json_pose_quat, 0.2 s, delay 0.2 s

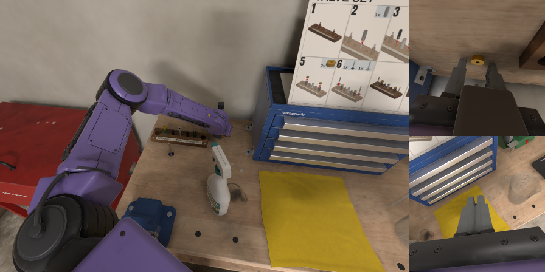R 462 -227 1272, 76 7 -64, 9 -100 -1, 4. L 656 320 903, 55 14 -83, -25 97 0, 36. Base. Head 35 48. Camera 115 45 1546, 55 38 -74, 57 -82 0
{"right": {"position": [0.462, -0.227, 1.272], "rotation": [0.021, -0.905, -0.038, -0.423], "gripper": 0.004}, "left": {"position": [0.656, 0.320, 0.903], "rotation": [0.292, -0.120, 0.948, 0.035], "gripper": 0.036}, "base": [0.000, 0.000, 0.000], "head": [0.609, 0.838]}

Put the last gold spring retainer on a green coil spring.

{"left": {"position": [0.656, 0.319, 0.901], "rotation": [0.292, -0.115, 0.949, 0.034]}, "head": [0.607, 0.838]}
